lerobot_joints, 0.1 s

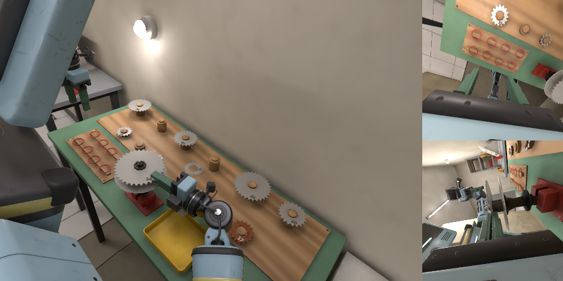R joints 52 41 -35 113 -49 58 -162, 400 -64 143, -17 99 3, 1 3 -100, 1. L joints 116 65 -62 127 108 -112 76, 369 296 222, 1 0 -100, 17 -99 0, 60. Torso joints 414. Base. Camera 139 -455 652, 61 49 -62, 69 -72 10
{"right_j1.pos": 52.3, "right_j2.pos": 40.8, "right_j3.pos": -34.7, "right_j4.pos": 112.9, "right_j5.pos": -49.1, "right_j6.pos": 57.9, "right_j7.pos": -161.6, "right_grip.pos": 1, "left_j1.pos": 116.3, "left_j2.pos": 64.7, "left_j3.pos": -62.1, "left_j4.pos": 127.1, "left_j5.pos": 107.8, "left_j6.pos": -111.7, "left_j7.pos": 75.6, "left_grip.pos": 55, "t1.pos": 414.1, "forward.pos": 0.0, "left.pos": 0.0, "turn_left.pos": 0.0}

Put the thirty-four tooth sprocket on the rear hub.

{"right_j1.pos": 52.6, "right_j2.pos": 40.8, "right_j3.pos": -34.9, "right_j4.pos": 112.8, "right_j5.pos": -49.4, "right_j6.pos": 57.9, "right_j7.pos": -161.4, "right_grip.pos": 0, "left_j1.pos": 116.3, "left_j2.pos": 64.7, "left_j3.pos": -62.1, "left_j4.pos": 127.1, "left_j5.pos": 107.8, "left_j6.pos": -111.7, "left_j7.pos": 75.6, "left_grip.pos": 55, "t1.pos": 414.2, "forward.pos": -0.1, "left.pos": 0.0, "turn_left.pos": 0.0}
